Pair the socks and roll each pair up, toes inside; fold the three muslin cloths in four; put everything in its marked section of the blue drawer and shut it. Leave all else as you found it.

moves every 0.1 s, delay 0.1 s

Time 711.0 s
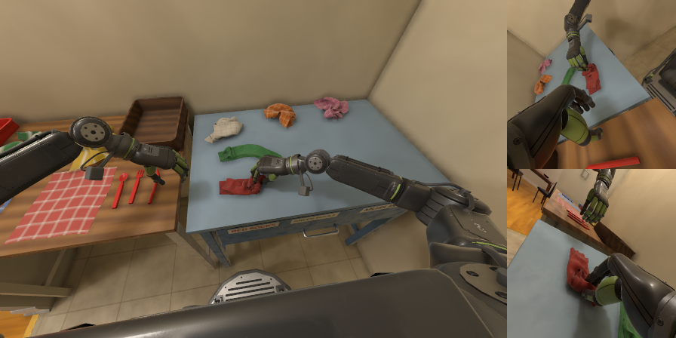C552 R506633340463593509410462523007t515532626i522554627m504554627r487550622l472551609e607589289 L438612326500600500403500476044t515483624i521424626m504424625r487423622l472421609e375563259 E492552

Rt506546477i497475488m501486492
R501501499t507548473i496473486m501484492
Rt506547473
R500501499
R500501500
R500502500i497472486
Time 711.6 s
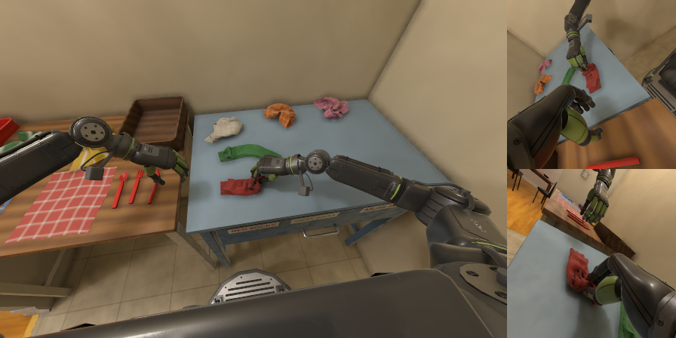C552 R506633340463593509410462523004t515536625i522555627m503555627r487548622l472549609e607589289 L438612326500600500403500476044t515483624i521424626m504424625r487423622l472421609e375563259 E492552

hold
R499502499
hold
R499502500
hold
hold
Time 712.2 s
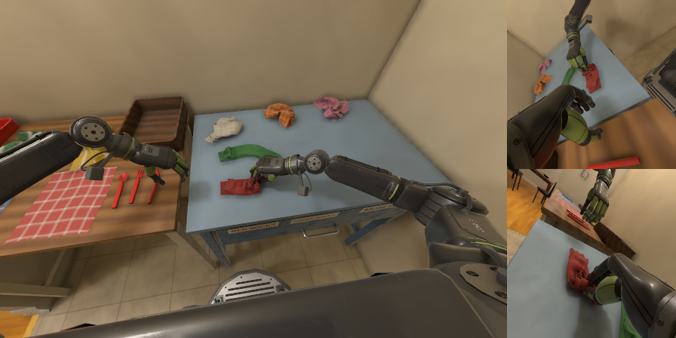C552 R506633340463593509410462523004t515536625i521555627m503555627r487548622l472549609e607589290 L438612326500600500403500476044t515483624i521424626m504424625r487423622l472421609e375563259 E492552

R500502499
R499503500
hold
R500502499
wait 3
R500501499500500499500
R499500499500500498500
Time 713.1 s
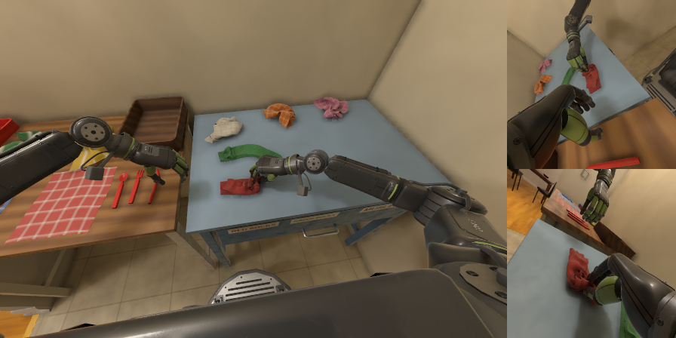C552 R505633340463593509410462523004t515536625i521555627m503555627r487548622l472549609e606589290 L438612326500600500403500476044t515483624i521424626m504424625r487423622l472421609e375563259 E492552

R497499499499499496500
R496496499499498495500
R495494500499497493500
R494492499498497491500
R493491499498496489500
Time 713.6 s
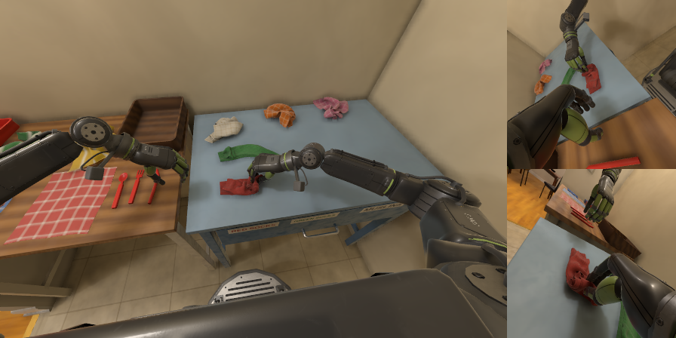C552 R504631340472596506407471521004t515536625i521555627m503555627r487547622l472549609e604588293 L438612326500600500403500476044t515483624i521424626m504424625r487423622l472421609e375563259 E492552

R492491499498496488500
R492492499498496486500
R492492499498495485500
R491492499499494485500
R491493499499494485500
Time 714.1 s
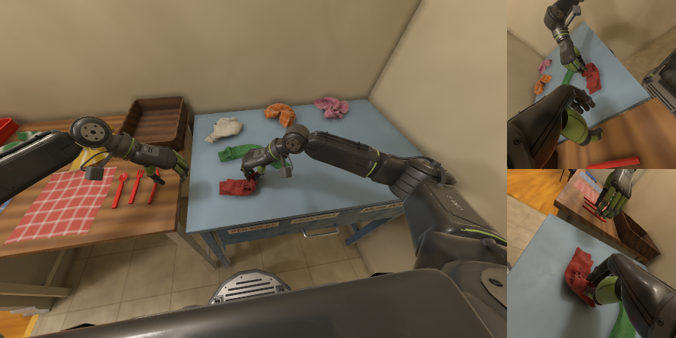C552 R500627339499600501401499513003t515536625i521555627m503554627r487547622l472549609e592581306 L438612326500600500403500476044t515483624i521424626m504424625r487423622l472421609e375563259 E492552

R491494499498495484500
R491495498498495484500
R491496498499495484500
R491497498500495484500
R490498498500494485500
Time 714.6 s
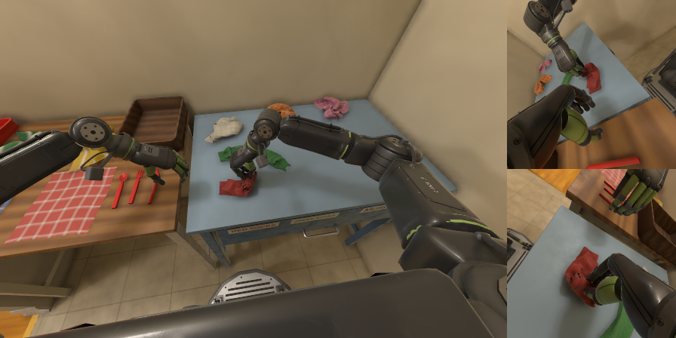C552 R496625339526597499403526504003t515536625i521554627m503554626r487547622l472549609e579576314 L438612326500600500403500476044t515483624i521424626m504424625r487423622l472421609e376563259 E492552

R490498497500494485500
R490499497501495484500
R490501497501495485500
R490502496501495486500
R491503496501495486500
